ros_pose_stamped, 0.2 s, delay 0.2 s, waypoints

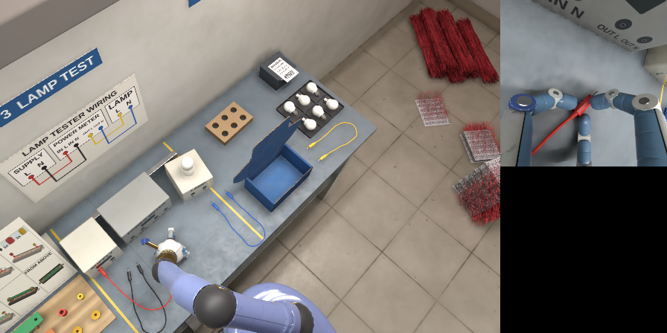R 512 174 8, 49 -28 -82, -9 -96 28, 21, tips 0 -18 133, 16 9 133, -16 10 133. Base. Camera 92 230 1437, 33 -29 -90, -54 -84 7
pose: {position: {x: 0.5121, y: 0.1739, z: 0.0078}, orientation: {x: 0.955, y: -0.006, z: 0.260, w: 0.146}}
gripper: {position: 0.0214}
thumb: {thumb_x: 0.0000, thumb_y: -0.0182, thumb_z: 0.1328}
index: {index_x: 0.0160, index_y: 0.0093, index_z: 0.1327}
middle: {middle_x: -0.0163, middle_y: 0.0105, middle_z: 0.1327}
base: {forward: 0.0000, left: 0.0000, turn_left: 0.000}

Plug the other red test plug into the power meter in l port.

pose: {position: {x: 0.5126, y: 0.1731, z: 0.0045}, orientation: {x: 0.953, y: 0.002, z: 0.264, w: 0.147}}
gripper: {position: 0.0000}
thumb: {thumb_x: 0.0000, thumb_y: -0.0108, thumb_z: 0.1288}
index: {index_x: 0.0067, index_y: 0.0039, index_z: 0.1271}
middle: {middle_x: -0.0068, middle_y: 0.0036, middle_z: 0.1270}
base: {forward: 0.0001, left: 0.0000, turn_left: 0.000}
